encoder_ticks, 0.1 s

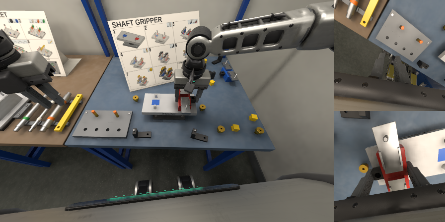R joints 101 35 -108 108 95 -76 78, 410 -118 85, 0 1 -100, 12 99 1, 70. L joints 100 72 -85 124 -79 100 -113, 346 285 188, 1 0 -100, 24 -97 0, 22. Torso joints 385. Base. Head -6 54. Camera 112 -7 428, 58 -6 -81, -10 -100 0
3197,2446,816,3280,3130,1187,2940,70,3187,2866,1083,3457,1145,3189,760,22,385,0,0,2048,1983,2667

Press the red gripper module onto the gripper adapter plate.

3185,2444,809,3279,3117,1197,2943,60,3187,2865,1083,3454,1145,3190,760,22,385,0,0,2048,1983,2665
